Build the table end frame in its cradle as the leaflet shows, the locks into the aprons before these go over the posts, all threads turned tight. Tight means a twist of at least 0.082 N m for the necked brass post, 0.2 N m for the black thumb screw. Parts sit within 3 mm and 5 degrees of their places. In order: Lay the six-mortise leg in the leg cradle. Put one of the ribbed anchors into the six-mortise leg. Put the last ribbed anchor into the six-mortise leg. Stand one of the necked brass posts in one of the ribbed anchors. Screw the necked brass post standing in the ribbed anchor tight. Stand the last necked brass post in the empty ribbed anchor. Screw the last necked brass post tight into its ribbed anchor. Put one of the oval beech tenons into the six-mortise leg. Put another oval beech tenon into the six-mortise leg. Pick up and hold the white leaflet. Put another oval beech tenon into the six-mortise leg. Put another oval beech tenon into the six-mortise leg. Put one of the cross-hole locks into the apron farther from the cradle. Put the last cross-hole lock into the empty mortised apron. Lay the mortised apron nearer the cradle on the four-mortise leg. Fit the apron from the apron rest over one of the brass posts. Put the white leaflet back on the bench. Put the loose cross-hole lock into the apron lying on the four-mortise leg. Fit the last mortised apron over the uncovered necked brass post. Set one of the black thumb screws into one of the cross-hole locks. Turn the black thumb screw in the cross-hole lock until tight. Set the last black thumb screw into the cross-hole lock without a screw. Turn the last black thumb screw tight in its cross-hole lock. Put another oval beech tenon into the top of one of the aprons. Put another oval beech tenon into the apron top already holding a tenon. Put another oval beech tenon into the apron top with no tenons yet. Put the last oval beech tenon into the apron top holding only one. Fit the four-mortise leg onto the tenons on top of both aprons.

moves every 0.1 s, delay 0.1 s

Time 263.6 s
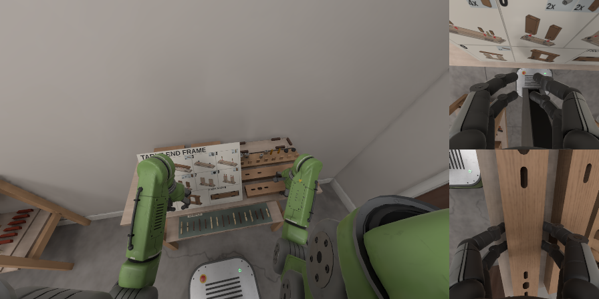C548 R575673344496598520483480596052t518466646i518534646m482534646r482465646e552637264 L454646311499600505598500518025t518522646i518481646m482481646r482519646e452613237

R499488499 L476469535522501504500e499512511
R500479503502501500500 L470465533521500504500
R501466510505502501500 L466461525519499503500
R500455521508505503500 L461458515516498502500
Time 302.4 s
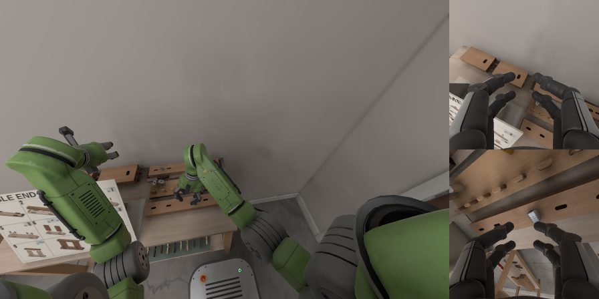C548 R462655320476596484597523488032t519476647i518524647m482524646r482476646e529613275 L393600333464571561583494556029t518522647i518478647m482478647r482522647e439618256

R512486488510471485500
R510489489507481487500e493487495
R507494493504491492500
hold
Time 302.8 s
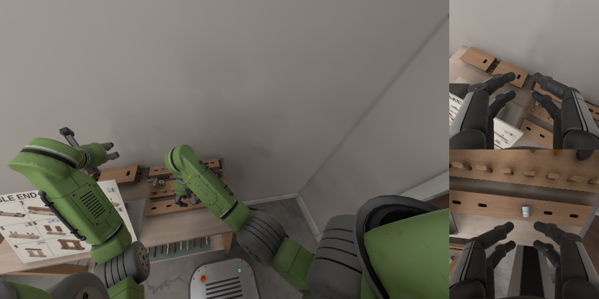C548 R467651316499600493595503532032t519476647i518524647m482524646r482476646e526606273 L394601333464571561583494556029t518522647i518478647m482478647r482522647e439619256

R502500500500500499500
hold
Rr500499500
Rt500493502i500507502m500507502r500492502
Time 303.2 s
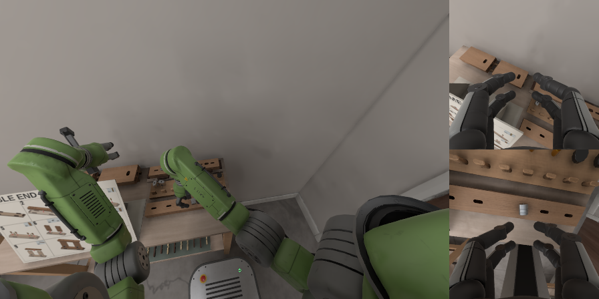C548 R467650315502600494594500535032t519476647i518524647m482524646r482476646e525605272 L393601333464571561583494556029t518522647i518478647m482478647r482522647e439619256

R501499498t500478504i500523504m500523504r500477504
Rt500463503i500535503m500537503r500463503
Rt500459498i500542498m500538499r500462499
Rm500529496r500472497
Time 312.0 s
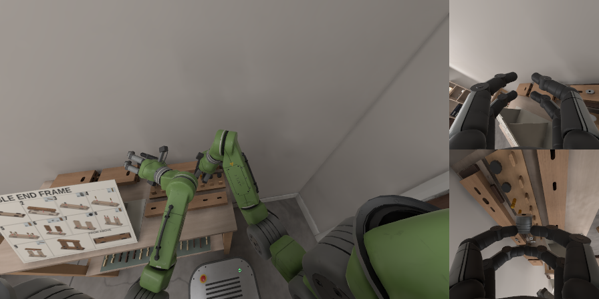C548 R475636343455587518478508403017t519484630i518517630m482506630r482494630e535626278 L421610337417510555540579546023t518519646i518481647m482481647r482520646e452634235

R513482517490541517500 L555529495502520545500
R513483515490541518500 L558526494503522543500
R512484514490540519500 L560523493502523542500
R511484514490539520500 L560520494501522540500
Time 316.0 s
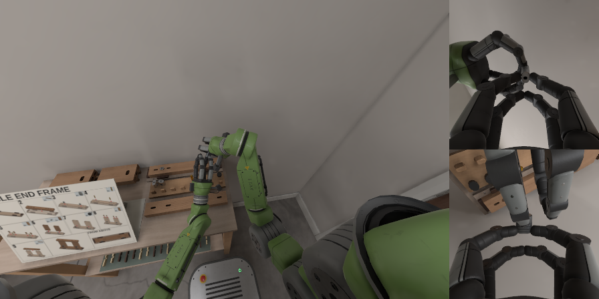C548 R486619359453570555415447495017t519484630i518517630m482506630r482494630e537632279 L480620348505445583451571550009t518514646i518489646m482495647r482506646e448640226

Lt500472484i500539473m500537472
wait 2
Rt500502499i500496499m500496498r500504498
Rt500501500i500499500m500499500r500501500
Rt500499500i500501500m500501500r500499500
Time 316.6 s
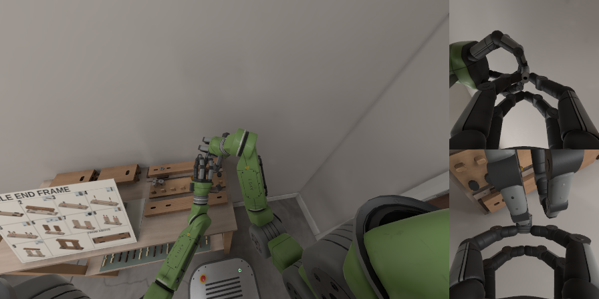C548 R486619359453570555415447495017t519484630i518517630m482506630r482494630e537632279 L480620348505445583451571550007t518513646i518490646m482496646r482505645e448640226

Rt500498500i500502500m500502500r500498500
Rt500497499i500503499m500502499r500498499
Rt500497500i500503500m500503500r500497500
Rt500493500i500508500m500512500r500488500
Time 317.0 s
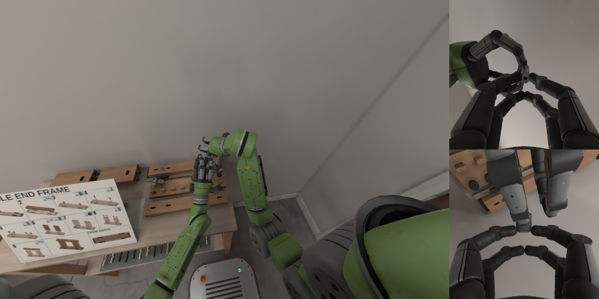C548 R486619359453570555415447495021t519482630i518518630m482508631r482492631e537632279 L480620348505445583451571550007t518513646i518490646m482496646r482505645e448640226

Rt500492500i500510500m500516500r500484500
Rt500495500i500507500m500514500r500486500
Ri500502500
Rt499501500i500498500
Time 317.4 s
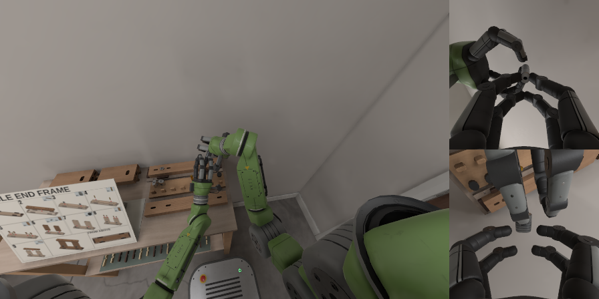C548 R486619359453570555415447495037t519474630i518527630m482521631r482479631e537632279 L480620348505445583451571550007t518513646i518490646m482496646r482505645e448640226

hold
hold
hold
R502497499
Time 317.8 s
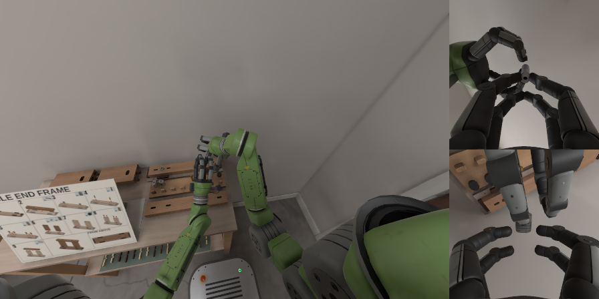C548 R486619359453570555415447495035t518475630i518526630m482525631r482475631e537632279 L480620348505445583451571550007t518513646i518490646m482496646r482505645e448640226

R505493498
R508488497
R510484497
R511482497
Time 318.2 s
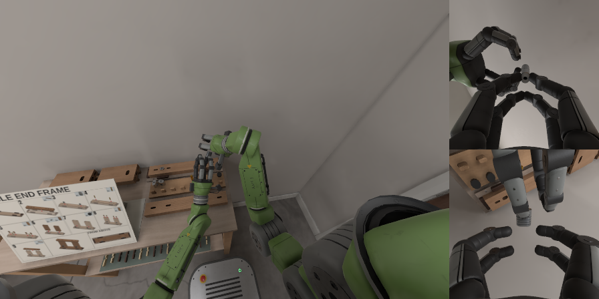C548 R488615359453570555415447495034t518475630i518525630m482525631r482475631e537631279 L480620348505445583451571550007t518513646i518490646m482496646r482505645e448640226

R512482497
R510484497
R508487497
R505492498
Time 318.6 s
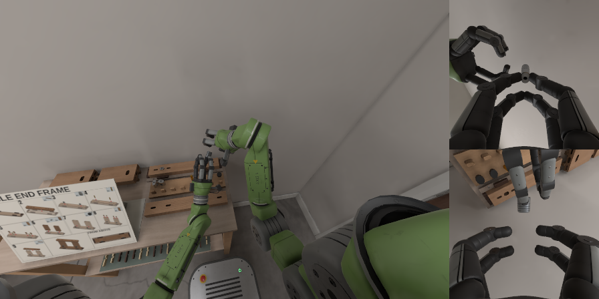C548 R492609358453569555415447495034t518475630i518525630m482525631r482475631e537628282 L480620348505445583451571550007t518513646i518490646m482496646r482505645e448640226

hold
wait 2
Rt500498503i500502503m500502502r500498502
Rt500488511i500512511m500512510r500488510
Rt500473516i500529517m500530517r500470517
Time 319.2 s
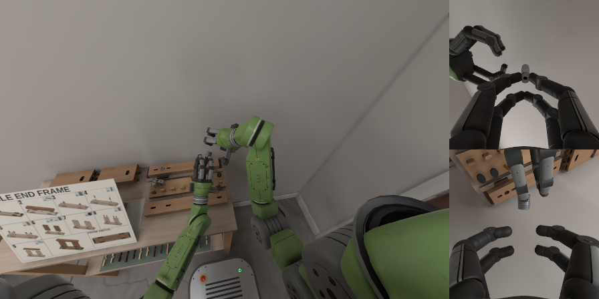C548 R493607358453570555415447495035t518475631i518526631m482525631r482475631e538627283 L480620348505445583451571550007t518513646i518490646m482496646r482505645e448640226

Rt501459513i500537514m500538514r500462514
Ri500532506m500533506r500467506
Rt500479500i500522500m500522500r500478500
Rt500490499 Lm500536472r500465473
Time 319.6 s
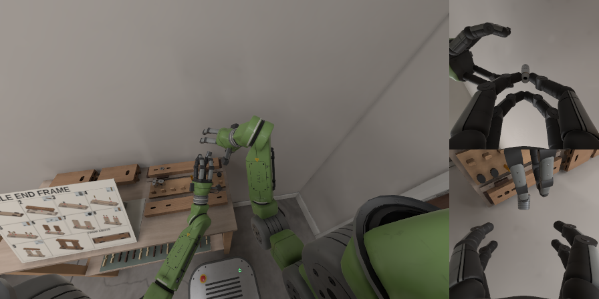C548 R493607358453570555415447495111t519436648i518563648m482563648r482437648e538627283 L480620348505445583451571550007t518513646i518490646m482496646r482505645e448640226

Rm500505499r500495499 Lm500535472r500466473
hold
R507494500500503501500t500511500i500494500m500495500r500505500 L498498501499501495500r500466474
R518485504500508501500t500513500i500488500m500489500r500511500 L494497505497503486500
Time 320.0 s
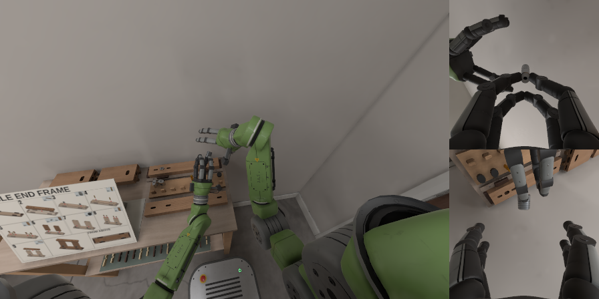C548 R493607358453570555415447495126t518426647i518574647m482574647r482426647e538627283 L480620348505445583451571550007t518513646i518490646m482496645r482505644e448640226

R532481507500513501500m500488500r500511500 L489499511496504474500
R545485510500518500500t500507499i500490499m500489499r500510499 L485505517496504463500m500535473
R553492512500520499500t500506499i500489499m500489499r500510499 L482511522496502457500
R555495512500521498500t500505500i500489500m500489500r500511500 L480514524496500455500i500539473m500536473r500465475
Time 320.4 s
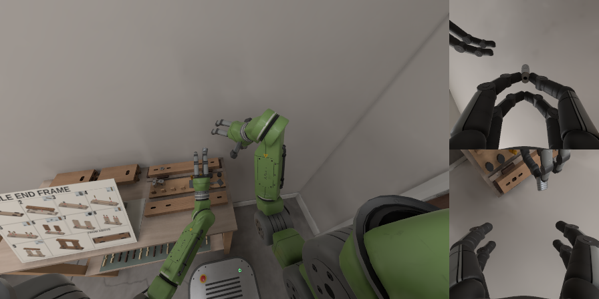C548 R508601362465569563417446513103t518441647i518560647m482559647r482440647e540624285 L474622354488450586487587548007t518513646i518490646m482496645r482505644e449640229

R554497510500521498500t500505500i500488500m500488500r500512500 L481514524497497453500
R552499507499521498500t500506500i500487500m500487500r500513500 L482514524497494453500
R544499505499518499500t500508500i500488500m500488500r500512500 L485515522497492454500
R533499503499514499500t500508500i500488500m500488500r500512500 L488515520497490454500
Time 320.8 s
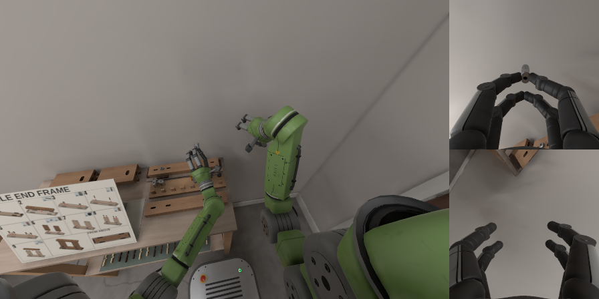C548 R530600366485570569423448536081t518448647i518545646m482545646r482454646e544623285 L465628364457471586541579547007t518513646i518490646m482496645r482505645e455640241

R520498502499509499500t500508500i500488500m500488500r500512500 L493515518496488454500
Rt500509500i500488500m500488500r500512500 L497514516496487454500
R501499499500502500500t500509500i500488500m500488500r500512500 L501515512495486455500
Rt500511500i500488500m500488500r500512500 L505514508495485456500
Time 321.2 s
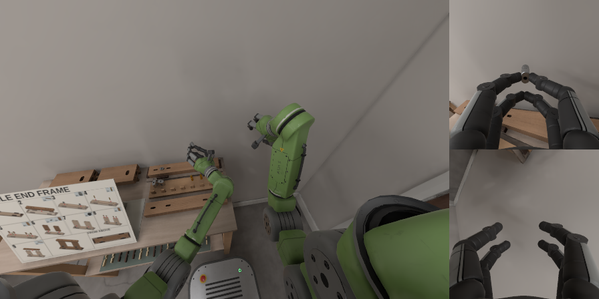C548 R538600368493571570427449545057t518458647i518531647m482531647r482468647e546622285 L462636371437509577572542555007t518513646i518490646m482496645r482505645e462636254

Rt500512500i500488500m500488500r500512500 L508515505494483456500
Rt500512500i500495500m500495500r500505500 L509515504494482457500
Rt500512500i500495500m500495500r500505500 L511516502494480458500
Rt500512500i500497500m500497500r500504500 L512516501493479459500
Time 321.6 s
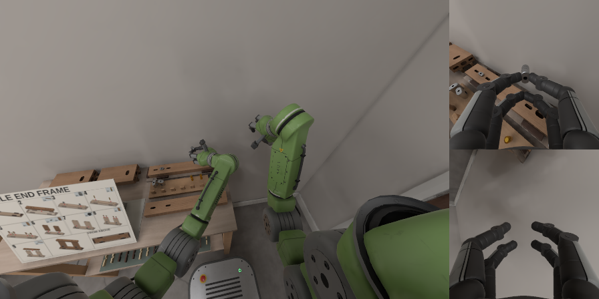C548 R537600368493571570427448545032t518472647i518520647m482520647r482479647e545622285 L465644373440554559570501571007t518513646i518490646m482496645r482505645e469629267

Rt500502500i500494499m500494499r500506499 L513515501492477459500
Rt500504498i500489497m500489497r500511497 L513515501490476460500
Rt500501500i500499500m500499500r500501500 L513513501489475462500
Rt500505499i500497499m500497499r500503499 L513510502487475463500
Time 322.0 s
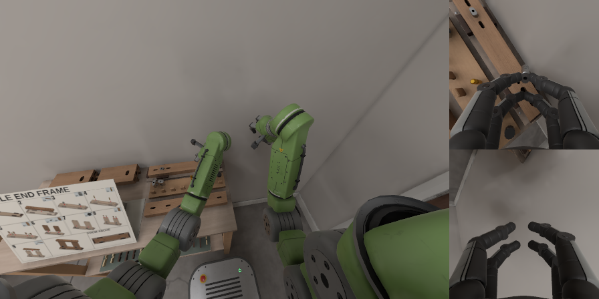C548 R537600367493571570427448545017t518480646i518513645m482512645r482487645e545622285 L472652373465587534536479591007t518513646i518490646m482496645r482505645e469621280

Rt500500501i500505502m500505502r500495502 L511506504485476463500
Rt500502501m500504501 L509503505484477464500
L506502505486481469500
Rt500501500i500502500 L503505505489487477500
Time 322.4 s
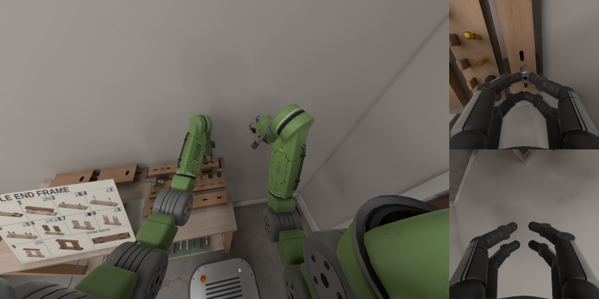C549 R538600367493571570427448545018t518482647i518516647m482516646r482484647e545622285 L478655374506599509493491599007t518513646i518490646m482496645r482505645e463613293

L500505503494493486500
L499503500
hold
hold
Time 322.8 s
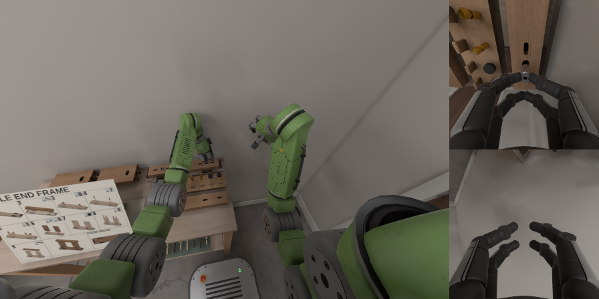C549 R538600367493571570427448545018t518483646i518517646m482517647r482483647e546622284 L480657375523597503484501599007t518513646i518490646m482496645r482505645e458611298

hold
L499500500500500499500
hold
R498499499
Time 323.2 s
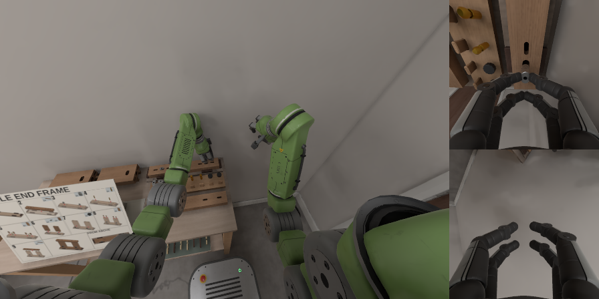C549 R538600367493571570427448545018t518483646i518517646m482517647r482483647e545622285 L480657376524597503484501599007t518513646i518490646m482496645r482505645e458611298

hold
hold
hold
L499501498500500501500
L499504498500501502500
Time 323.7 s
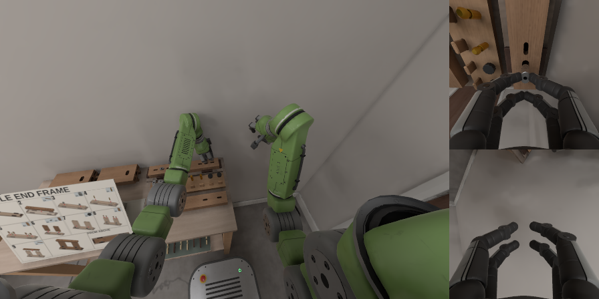C549 R537600367493571570427448545018t518483646i518517646m482517647r482483647e545622285 L480657376524597503484501599007t518513646i518490646m482496645r482505645e458611298

L499506498
L500505499
L499505499
L499505498
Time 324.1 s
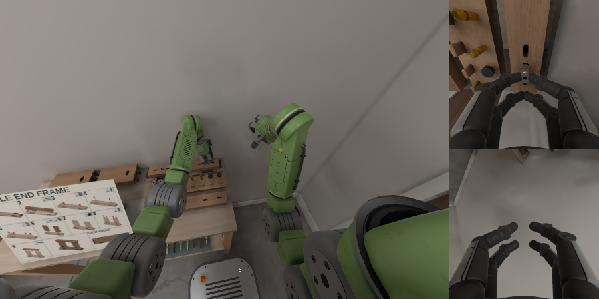C549 R537600367493571570427448545018t518483646i518517646m482517647r482483647e545622285 L479659376522598502485501599007t518513646i518490646m482496645r482505645e458611298

L499506498
L500505498
L500503499
hold
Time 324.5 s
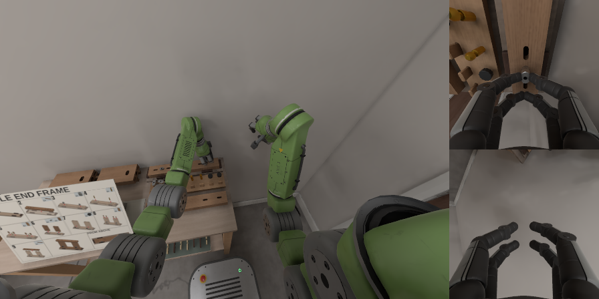C549 R537600367493571570427448545018t518483646i518517646m482517647r482483647e545622285 L479662375522598503485501599007t518513646i518490646m482496645r482505645e458612298

hold
hold
hold
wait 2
L499498498
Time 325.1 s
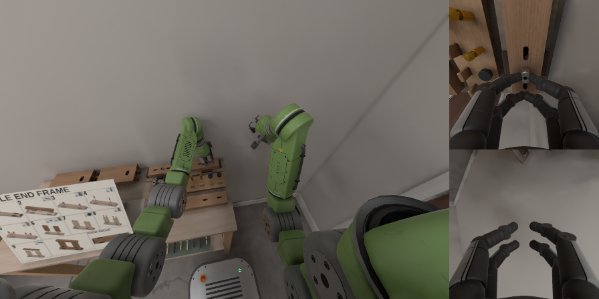C549 R537600367493571570427448545018t518483646i518517646m482517647r482483647e545622285 L479662376522598503485501599007t518513646i518490646m482496645r482505645e458612298

hold
hold
hold
L500502498t500486494i500522489m500520489r500480490
L500504498t500501500i500501500m500501500r500499500
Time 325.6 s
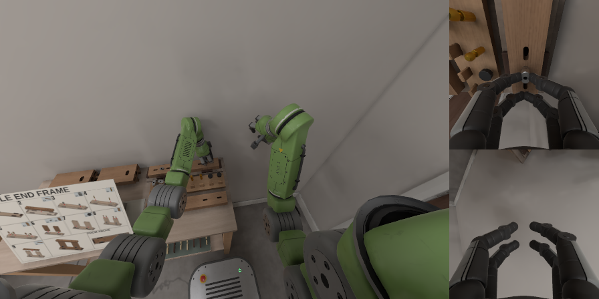C549 R537600367493571570427448545018t518483646i518517646m482517647r482483647e545622285 L479662375522598503485501599007t518513646i518490646m482496645r482505645e458612297

L500504498i500499500m500499500r500501500
L500502499t500501500i500498500m500499500
L500501499t500501499i500498499m500499499r500501499
Lt500502499i500498499m500498499r500502499
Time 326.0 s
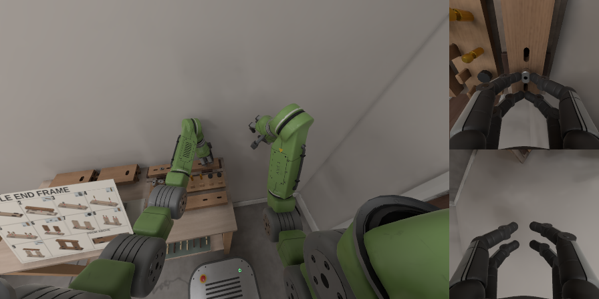C549 R537600367493571570427448545018t518483646i518517646m482517647r482483647e545622285 L479663375522598503485501599012t518516646i518488646m482494646r482508646e458613297

L499497498t500503500i500497500m500498500r500503500
L499492499t500503500i500497500m500498500r500502500
L499487499m500498500r500502500
L500485499t500500501i500497501m500492501r500506501
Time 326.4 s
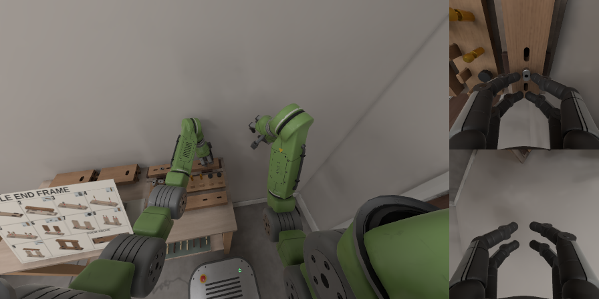C549 R537600367493571570427448545018t518483646i518517646m482517647r482483647e545622285 L479663375522598503485501599017t518519646i518485646m482492646r482510645e458613297

L500490499t500499501m500491501r500507501
Lt500498501
Lt500499500
Li500499500m500498500r500502501
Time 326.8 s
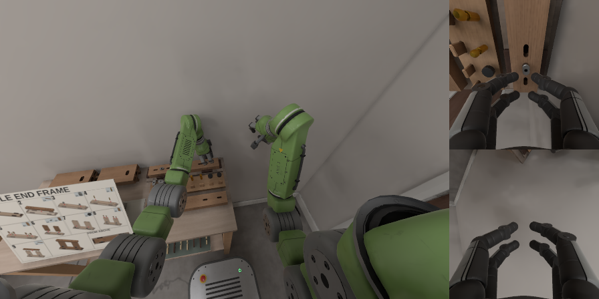C549 R537600367493571570427448545018t518483646i518517646m482517647r482483647e545622285 L479659376522598503485501599019t518518646i518483647m482484646r482516646e458611298

L499498497500498500500i500501500m500501500r500500501
L499494492500492500500t500499500i500501500m500501500
L499491486499483500500i500501500
L495492481497471501500
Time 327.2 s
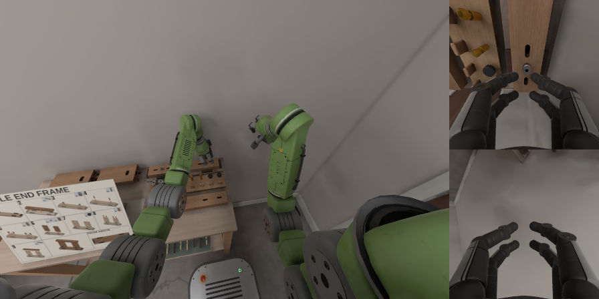C549 R537600367493571570427448545018t518483646i518517646m482517647r482483647e545622285 L479658374522598504480501598019t518518646i518483647m482483647r482517647e458612296

R500499498 L490494480496462501500
L486495483496458501500
L483495487497456502500
L480495491499456503500
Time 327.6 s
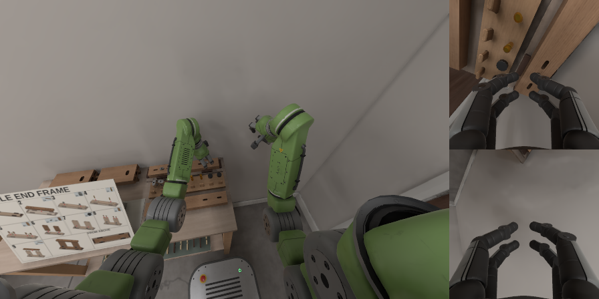C548 R537600367493571570427448545018t518483646i518517646m482517647r482483647e545622285 L476655368518598510437504577017t518517646i518483647m482484647r482517647e457619289

L479497492502456503500
L478499490504456504500m500499500
L478500486504457504500
L480500483503457503500
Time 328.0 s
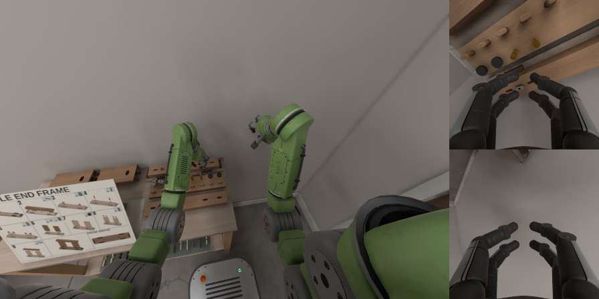C549 R537600367493571570427448545018t518483646i518517646m482517647r482483647e546622285 L467654364505598519403500525017t518517646i518483647m482483647r482517647e457624282

L481500481502456502500
L483500482501457500500
L486500485500460498500
L490504491499469498500
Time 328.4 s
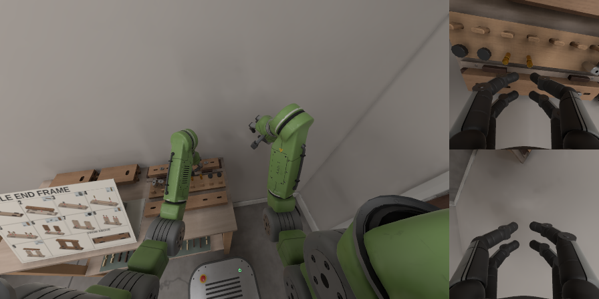C548 R537600367493571570427448545018t518483646i518517646m482517647r482483647e545622285 L459654357490597521407498464017t518517646i518483647m482483647r482517647e457628276

L493508494499480498500
L497506497499490499500
hold
hold
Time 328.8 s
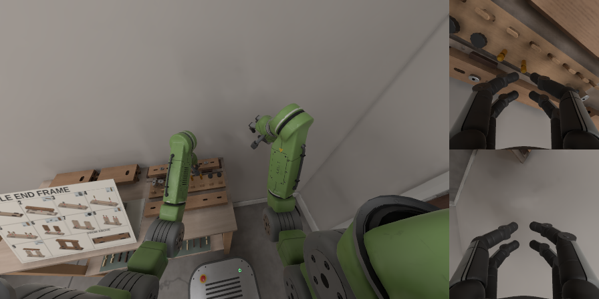C548 R537600367493571570427448545018t518483646i518517646m482517647r482483647e546622285 L456656355486598516423500436017t518517646i518483647m482483647r482517647e456629276

hold
L500505500
L500512500
L500519500501501499500
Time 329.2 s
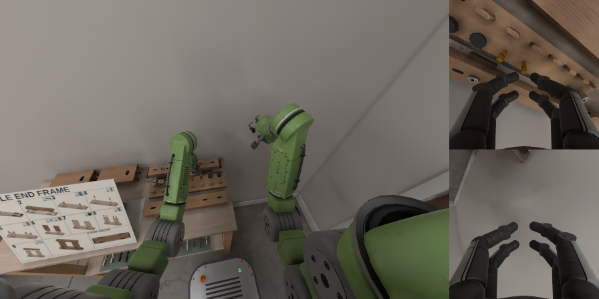C548 R537600367493571570427448545018t518483646i518517646m482517647r482483647e545622285 L456658355486598515424499435017t518517646i518483647m482483647r482517647e456629276

L500521500
L500519499
L499513499
L499506499
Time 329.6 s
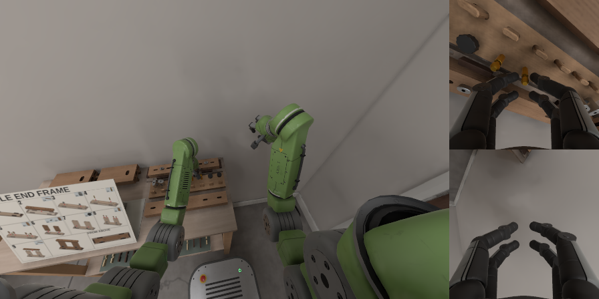C548 R537600367493571570427448545018t518483646i518517646m482517647r482483647e546622285 L456666355487598516423500436017t518517646i518483647m482483647r482517647e456633274

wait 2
Lt500498500i500503500m500503500r500496500
Lt500496500i500505500m500505500r500494500
Lt500496500i500505500
Lt500496500i500505500m500505500r500494499
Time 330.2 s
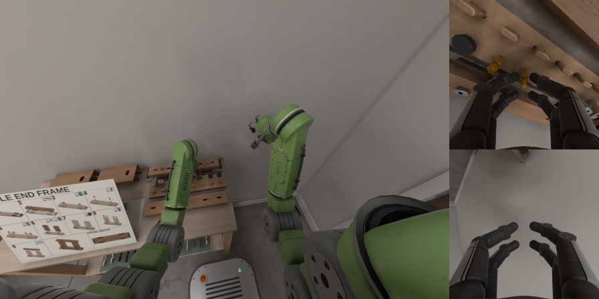C548 R537600367493571570427448545018t518483646i518517646m482517647r482483647e545622285 L456667355487598516423501436014t518515646i518485647m482485647r482514647e456633273

Lt500498500i500505500m500505500r500494499
Lt500501500i500500499m500505500r500494500
Li500500499m500505500
L500500499m500505500r500497500
